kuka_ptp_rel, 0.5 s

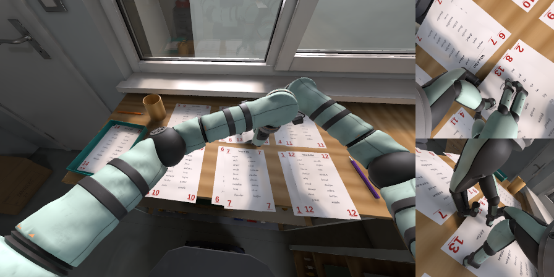R joints 76 44 -47 69 131 -93 -25, 600 -128 8, -15 2 -99, 4 100 1, 81, tips 13 -13 101, 17 92 102, 3 97 100. L joints 93 3 -55 62 93 -117 -73, 581 -121 29, 74 -3 -67, 67 -3 74, 10, tips 12 -24 104, 13 -56 105, 6 -37 63. Torso joints 120. Base. Head 6 36. Camera 235 8 452, 59 9 -80, 10 -99 -3

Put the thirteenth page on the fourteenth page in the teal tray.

R: PTP_REL {A1 3.49, A2 6.07, A3 1.32, A4 5.02, A5 5.89, A6 -4.83, A7 5.62}
R: SET_thumb({thumb_x 0.5, thumb_y -6.4, thumb_z -2.0})
R: SET_index({index_x 0.0, index_y 4.6, index_z -1.5})
R: SET_middle({middle_x -0.1, middle_y 3.0, middle_z -0.9})
L: PTP_REL {A1 -1.01, A2 0.85, A3 -1.16, A4 3.70, A5 -2.04, A6 0.49, A7 2.09}
L: GRIP(0.1)
L: SET_thumb({thumb_x 0.1, thumb_y -4.3, thumb_z 0.0})
L: SET_index({index_x 0.3, index_y 5.6, index_z 0.2})
